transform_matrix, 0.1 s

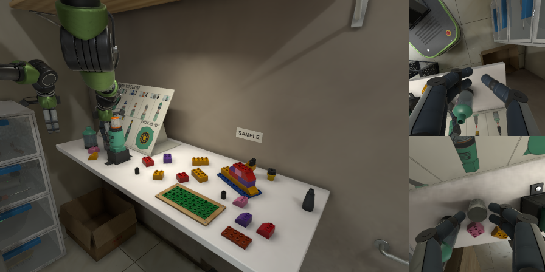R 484 87 47, 0 0 -100, -48 -87 0, 41, tips 0 -29 145, 12 29 146, -12 29 146. L 399 276 102, 0 0 -100, 63 77 0, 15, tips 0 17 146, 12 -16 147, -12 -16 147. Base. Camera -256 -548 380, 91 24 -32, 27 -96 3
right matrix: 0.875 -0.484 -0.002 0.484 -0.484 -0.875 0.000 0.087 -0.002 0.001 -1.000 0.047; gripper: 0.041; thumb: 0.000 -0.029 0.145; index: 0.012 0.029 0.146; middle: -0.012 0.029 0.146
left matrix: -0.773 0.634 -0.001 0.399 0.634 0.773 -0.003 0.276 -0.001 -0.003 -1.000 0.102; gripper: 0.015; thumb: 0.000 0.017 0.146; index: 0.012 -0.016 0.147; middle: -0.012 -0.016 0.147
base: 0.000 0.000 0.000

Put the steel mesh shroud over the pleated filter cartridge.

right matrix: 0.875 -0.484 -0.001 0.484 -0.484 -0.875 0.001 0.087 -0.001 0.000 -1.000 0.040; gripper: 0.036; thumb: 0.000 -0.025 0.145; index: 0.012 0.026 0.146; middle: -0.012 0.025 0.146
left matrix: -0.773 0.634 -0.001 0.399 0.634 0.773 -0.002 0.276 0.000 -0.002 -1.000 0.102; gripper: 0.016; index: 0.012 -0.015 0.147; middle: -0.012 -0.017 0.147
